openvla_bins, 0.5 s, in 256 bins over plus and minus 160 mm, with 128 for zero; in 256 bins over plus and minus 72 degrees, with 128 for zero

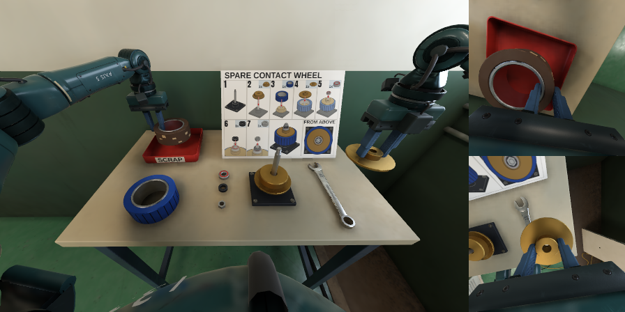R 340 -11 384, 0 76 64, 100 0 0, 42. L -282 -106 575, 0 77 64, -99 6 -8, 23. Base. Head 8 40. Camera 383, 0 -77 -64

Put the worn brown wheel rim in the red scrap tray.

128 128 128 128 128 128 73 130 146 138 128 128 128 0 128 128 128 128 128
